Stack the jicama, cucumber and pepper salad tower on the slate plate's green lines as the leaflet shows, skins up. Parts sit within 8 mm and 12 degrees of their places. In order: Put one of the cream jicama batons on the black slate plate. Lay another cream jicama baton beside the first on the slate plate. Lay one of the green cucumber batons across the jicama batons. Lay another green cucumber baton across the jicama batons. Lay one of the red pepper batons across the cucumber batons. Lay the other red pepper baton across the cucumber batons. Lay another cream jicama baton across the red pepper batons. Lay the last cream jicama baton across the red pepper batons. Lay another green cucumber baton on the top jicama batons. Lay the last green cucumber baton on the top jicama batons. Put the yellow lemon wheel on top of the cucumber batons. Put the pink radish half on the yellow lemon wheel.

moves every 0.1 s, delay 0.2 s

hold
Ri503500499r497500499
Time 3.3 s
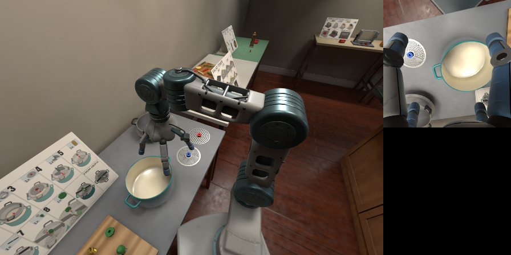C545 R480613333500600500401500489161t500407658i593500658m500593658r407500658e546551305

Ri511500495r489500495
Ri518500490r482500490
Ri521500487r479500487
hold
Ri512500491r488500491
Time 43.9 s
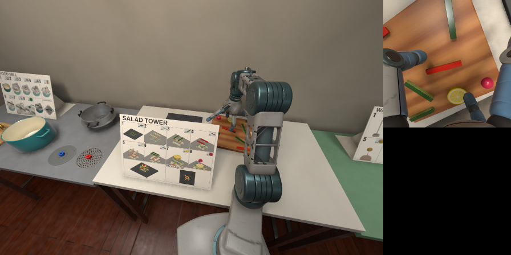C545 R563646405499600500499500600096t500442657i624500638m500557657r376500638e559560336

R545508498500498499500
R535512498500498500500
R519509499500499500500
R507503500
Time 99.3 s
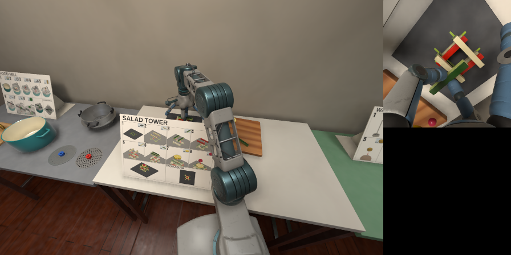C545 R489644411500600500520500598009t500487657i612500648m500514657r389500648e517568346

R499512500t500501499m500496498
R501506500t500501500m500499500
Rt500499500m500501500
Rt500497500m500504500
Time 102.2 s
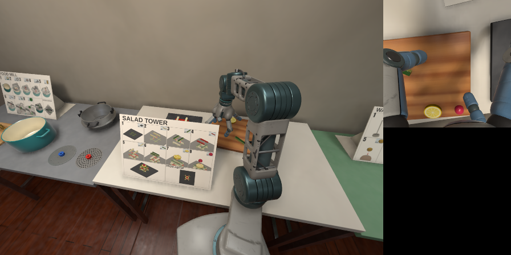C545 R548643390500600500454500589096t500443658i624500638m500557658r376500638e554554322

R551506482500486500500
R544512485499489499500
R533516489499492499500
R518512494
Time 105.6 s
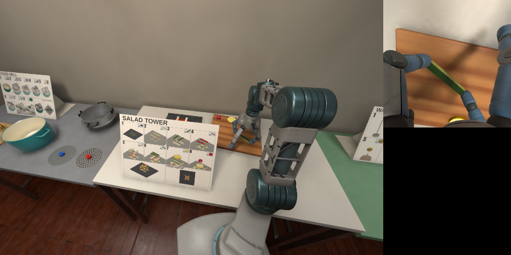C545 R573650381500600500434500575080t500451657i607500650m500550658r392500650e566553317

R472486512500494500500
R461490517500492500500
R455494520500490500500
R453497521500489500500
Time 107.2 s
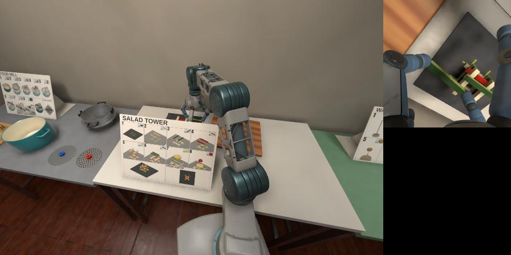C545 R503642412501600499404501528080t500451657i607500650m500550658r393500651e528568346

R467511515501494501500
R481518509
R492518503
R498513501
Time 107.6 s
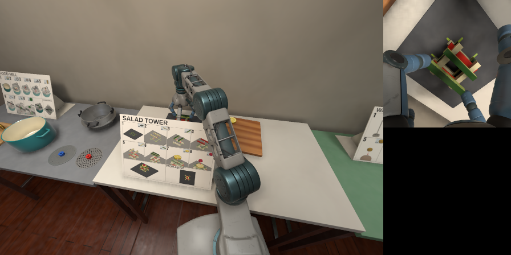C545 R489646419500600499402500519080t500451657i607500650m500550658r393500651e518577353

R500508501t500502500m500496500
Rt500501500m500501500
Rt500498500m500502500
Rt500496500m500504500
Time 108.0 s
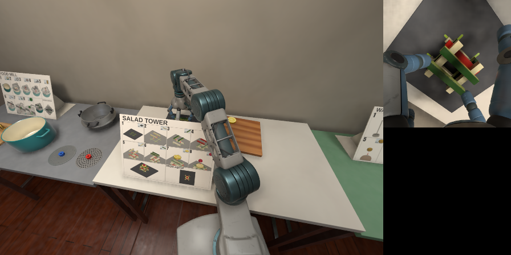C545 R488650419500600500402500519081t500451657i607500650m500551658r393500651e517578353

Rt500493500i505500497m500505500r495500497
Rt500495500i510500494m500504500r490500493
Ri511500493m500502500r488500492
Ri510500492r490500492
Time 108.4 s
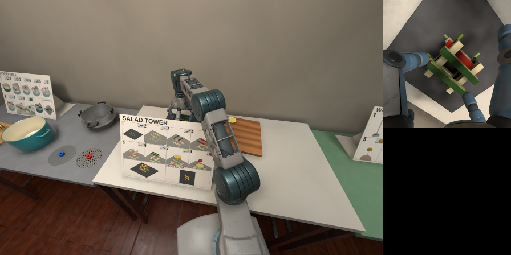C545 R488650419500600500402500519092t500445657i612500648m500556658r389500648e517578353

Ri507500494r493500494
Ri505500495r496500496
Rr497500497
hold
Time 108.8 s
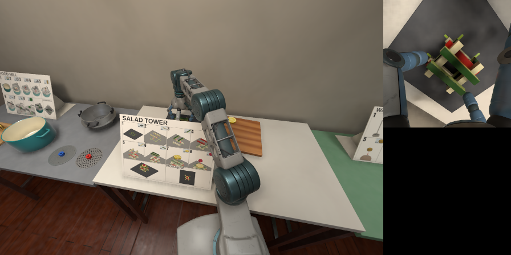C545 R488650419500600500402500519093t500444657i622500640m500556658r378500640e517578353

Ri501500499
R502492500t500512500m500488500
R504477500500501500500
R516472501500504500500t500501500m500498500
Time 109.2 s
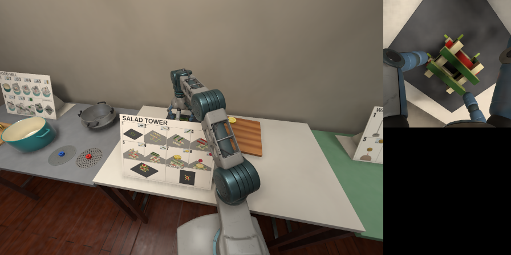C545 R489649419500600500402500519088t500447657i624500639m500554658r376500638e518577353

R534481503500510500500t500504499i498500501m500492498r503500503
R549492505500515500500t500501500i500500499m500499500r499500500e529492499
R552499505499517500500t500505500i499500501m500493499r502500501e531494499
R550503504499517500500t500504500i496500503m500494499r504500503e529495499
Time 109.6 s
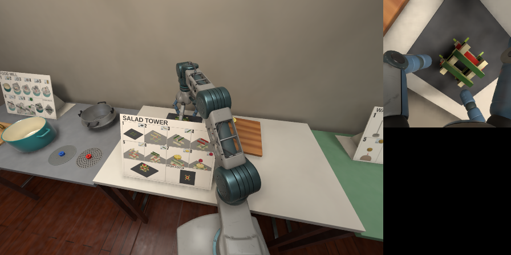C545 R501640420500600500405500532071t500455657i622500639m500545657r377500639e525574352

R548504504500518500500t500499500i501500499m500500501r499500499
R548504504500518500500t500499500m500502500
R547503504500518500500t500499500
R546503504500518500500t500501500m500501500
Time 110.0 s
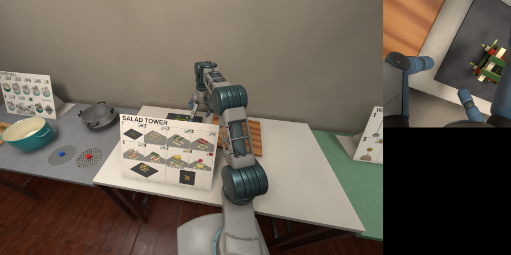C545 R522642422500600500417500556068t500456657i622500639m500543657r377500639e536571351

R546503505500518499500
R547503505500518499500
R548504504500518500500
R550505504500517500500
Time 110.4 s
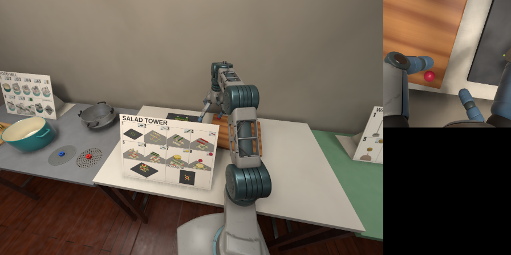C545 R541643424500600500434500575068t500457657i624500638m500544657r376500638e545572352

R552506504500517500500
R546509505500515500500
R537514504500511500500
R525514502500506500500
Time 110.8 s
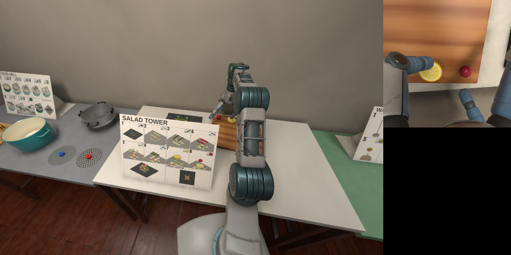C545 R562646425500600500455500589068t500457657i624500638m500544657r376500638e555575354

R511508501
hold
R499499500501500499500
hold
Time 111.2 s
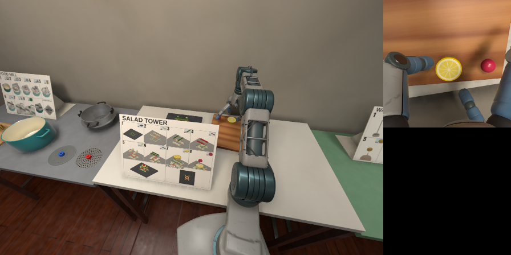C545 R569650426499600500460500592068t500457657i624500638m500544657r376500638e559577355

hold
hold
R499513500
R498525500
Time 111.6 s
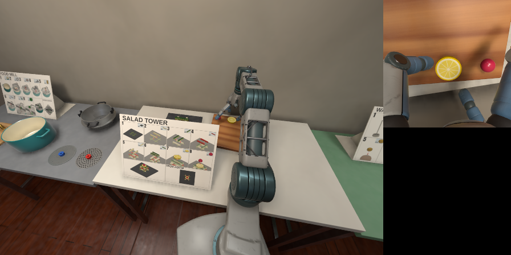C545 R569650426500600500460500592068t500457657i624500638m500544657r376500638e559577355

R498525500
R499517500
R500508500
hold
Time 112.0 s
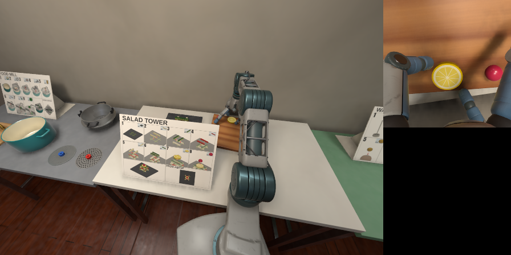C545 R568658426500600500460500592068t500457657i624500638m500544657r376500638e558578356

Rt500511500m500489500
hold
R500504500t500511500m500488500
Rt500501500i500500501m500496499r501500501
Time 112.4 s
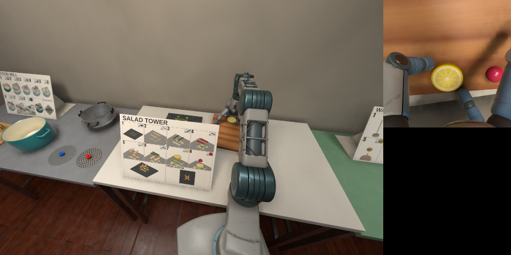C545 R568658426500600500460500592055t500464657i624500638m500538657r376500638e558578356

Rt500502499i498500502m500495498r506500505
Ri495500505r507500506
Rt500504499i493500506m500493498r507500506
Ri493500505r507500505
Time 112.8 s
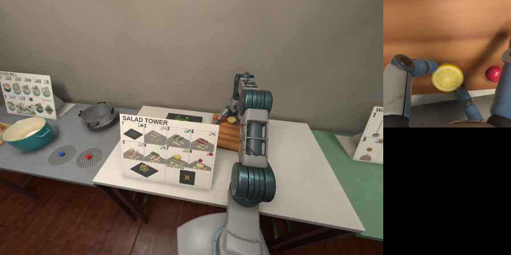C545 R568658426500600501460500592052t500466657i622500640m500536657r380500642e559578356

R500503500i495500504r507500505
R500502500i494500504
R500501500i494500504r504500503
R500499500
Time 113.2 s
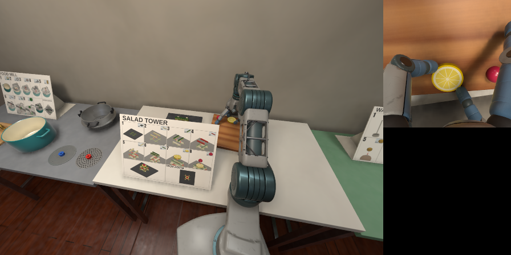C545 R568658426500600500460500592051t500466657i615500646m500536657r388500647e558578356

R500496500
R500490500
R500484500
R500481500
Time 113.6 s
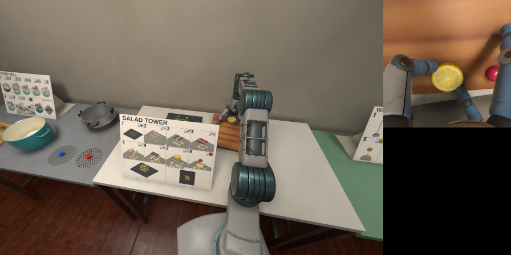C545 R568657426500600500460500592051t500466657i610500649m500535657r390500649e558578356

R500484500
R499492500
hold
hold
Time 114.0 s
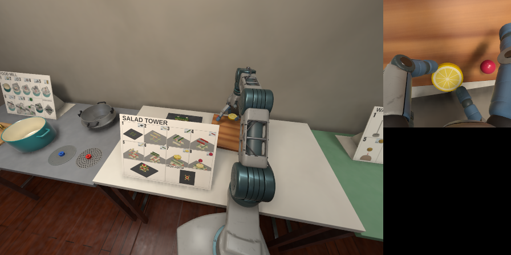C545 R568651426500600500460500592051t500466657i610500649m500535657r390500649e558577355

hold
R494487499
R486476498
R470477496
R457485494499501500500
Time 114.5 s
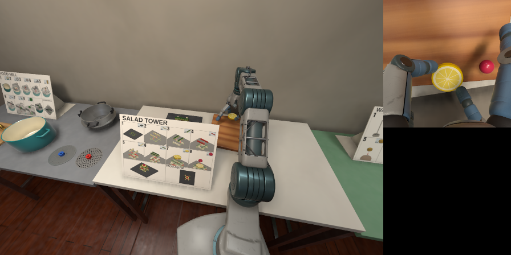C545 R566647426500600500460500592051t500466657i610500649m500535657r390500649e556575354

R450492493499501500500
R448495492
R448496492500501500500
R448496492
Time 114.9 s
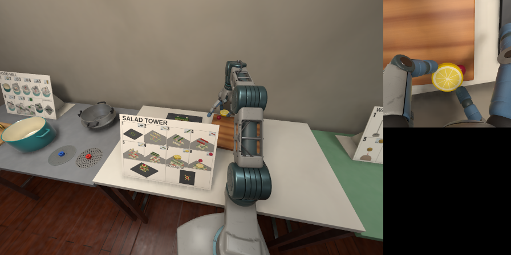C545 R549641423500600500461500592051t500466657i610500649m500535657r390500649e546570351

R448497493
R448497493500501501500e478499497
R448497493e478500498
R448496492e475500498
